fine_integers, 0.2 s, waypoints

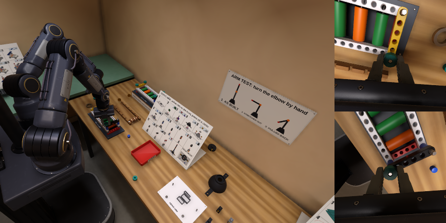R 366 60 107, 0 0 -100, 93 -37 0, 25. L 441 286 83, 0 0 -100, -19 98 0, 23. Base. Camera 84 -747 930, 53 54 -65, 76 -64 10
36605,5970,10672,25924,17681,-42,2462,44057,28560,8306,-2950,31276,-27,2348,0,0,0

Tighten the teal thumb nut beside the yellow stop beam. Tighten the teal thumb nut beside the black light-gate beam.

36541,5963,10726,26022,17548,-71,0,43865,28665,8299,-3086,31322,23,17,-5,1,2
